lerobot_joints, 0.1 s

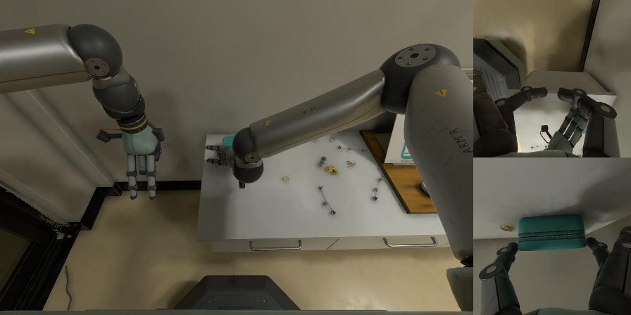R joints 100 10 -123 108 -57 -52 88, 607 -4 44, 78 9 -62, -13 99 -1, 113, tips 0 -67 145, 23 103 129, 0 65 147, -23 100 131. L joints 111 46 -104 116 -84 13 -22, 477 227 131, 1 0 -100, 100 -1 1, 14, tips 0 17 129, 23 -103 128, 0 -15 130, -23 -103 128. Torso joints 280. Base. Head 0 50. Camera 131 1 579, 64 0 -77, 0 -100 0
{"right_j1.pos": 100.3, "right_j2.pos": 9.5, "right_j3.pos": -122.5, "right_j4.pos": 108.4, "right_j5.pos": -56.6, "right_j6.pos": -51.6, "right_j7.pos": 87.8, "right_grip.pos": 90, "right_thumb_x.pos": 0.0, "right_thumb_y.pos": -66.6, "right_thumb_z.pos": 144.9, "right_index_x.pos": 23.0, "right_index_y.pos": 102.6, "right_index_z.pos": 129.3, "right_middle_x.pos": 0.0, "right_middle_y.pos": 64.6, "right_middle_z.pos": 146.9, "right_ring_x.pos": -23.0, "right_ring_y.pos": 100.5, "right_ring_z.pos": 131.1, "left_j1.pos": 111.3, "left_j2.pos": 46.3, "left_j3.pos": -104.4, "left_j4.pos": 115.9, "left_j5.pos": -84.5, "left_j6.pos": 12.8, "left_j7.pos": -22.1, "left_grip.pos": 11, "left_thumb_x.pos": 0.0, "left_thumb_y.pos": 17.3, "left_thumb_z.pos": 128.7, "left_index_x.pos": 23.0, "left_index_y.pos": -103.2, "left_index_z.pos": 128.5, "left_middle_x.pos": 0.0, "left_middle_y.pos": -14.5, "left_middle_z.pos": 130.5, "left_ring_x.pos": -23.0, "left_ring_y.pos": -103.2, "left_ring_z.pos": 128.5, "t1.pos": 279.9, "forward.pos": 0.0, "left.pos": 0.0, "turn_left.pos": 0.0, "pan.pos": 0.1, "tilt.pos": 50.1}

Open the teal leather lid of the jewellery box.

{"right_j1.pos": 100.2, "right_j2.pos": 9.6, "right_j3.pos": -122.8, "right_j4.pos": 108.1, "right_j5.pos": -55.5, "right_j6.pos": -51.6, "right_j7.pos": 86.9, "right_grip.pos": 90, "right_thumb_x.pos": 0.0, "right_thumb_y.pos": -66.8, "right_thumb_z.pos": 144.9, "right_index_x.pos": 23.0, "right_index_y.pos": 102.5, "right_index_z.pos": 129.4, "right_middle_x.pos": 0.0, "right_middle_y.pos": 64.9, "right_middle_z.pos": 146.8, "right_ring_x.pos": -23.0, "right_ring_y.pos": 103.1, "right_ring_z.pos": 128.6, "left_j1.pos": 111.3, "left_j2.pos": 46.3, "left_j3.pos": -104.4, "left_j4.pos": 115.9, "left_j5.pos": -84.5, "left_j6.pos": 12.8, "left_j7.pos": -22.0, "left_grip.pos": 11, "left_thumb_x.pos": 0.0, "left_thumb_y.pos": 17.5, "left_thumb_z.pos": 127.9, "left_index_x.pos": 23.0, "left_index_y.pos": -102.8, "left_index_z.pos": 128.8, "left_middle_x.pos": 0.0, "left_middle_y.pos": -15.0, "left_middle_z.pos": 130.7, "left_ring_x.pos": -23.0, "left_ring_y.pos": -102.8, "left_ring_z.pos": 128.8, "t1.pos": 279.9, "forward.pos": -0.2, "left.pos": -0.1, "turn_left.pos": 0.0, "pan.pos": -0.1, "tilt.pos": 50.1}
